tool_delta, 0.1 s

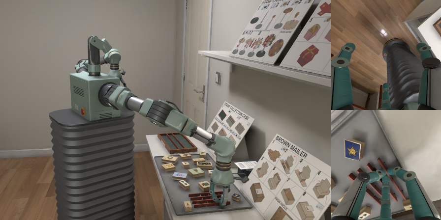R 239 667 1096, 0 100 0, -75 0 -66, 2, tips 0 -7 146, 11 6 147, -7 4 146. L -335 393 2014, 0 100 0, 100 0 -8, 142, tips 0 82 147, 71 -41 147, -71 -41 147. Base. Camera 1507, 0 25 97, 100 -2 0

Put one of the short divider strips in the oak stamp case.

R496498477500500500498t500507497i491494495m508496495 L500500500 B500500500
